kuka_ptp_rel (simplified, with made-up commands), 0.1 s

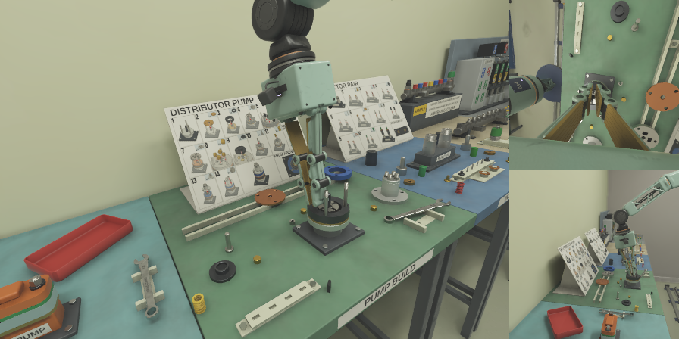R joints 34 36 90 5 68 -75, 659 -400 103, -16 20 -97, 60 -76 -25, 8. Torso joints 9. Base. Camera 695 54 344, 17 -91 -37, -99 -15 -9

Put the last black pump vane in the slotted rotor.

PTP_REL {A1 0.00, A2 -0.55, A3 -0.38, A4 -0.03, A5 0.88, A6 0.07}
GRIP(9.0)
